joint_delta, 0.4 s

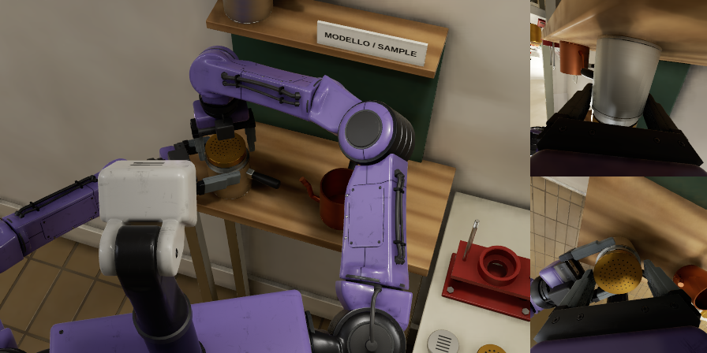R joints 118 18 56 77 -31 -88 -111, 571 -92 120, 0 0 -100, 7 -100 0, 86. L joints 71 30 88 83 3 -26 -100, 570 -88 81, 21 -97 -14, 98 21 0, 85. Torso joints 752. Base. Camera -336 -101 1277, 58 -4 -81, -13 -99 -5

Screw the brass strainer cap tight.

R498500502499499498488487 L500499500499500500500490 B500500500
